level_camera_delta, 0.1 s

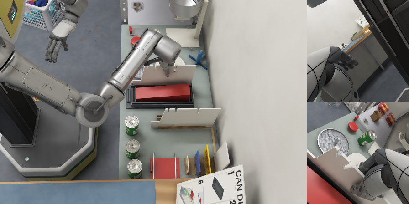R 113 1070 745, 22 96 -20, -10 22 97, 2, tips 17 41 135, 26 60 135, 7 58 135, -11 47 60. L -364 1099 849, -17 89 -42, 33 45 83, 104, tips 9 10 133, 25 -112 135, 7 -113 135, -11 -113 131. Base. Camera 1188, 4 87 49, 100 -5 0

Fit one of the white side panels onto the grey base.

R501500500500500500501t500499500i500501500m499500500r500500500 L500500500500500500500m500500500r500500500 B500500500
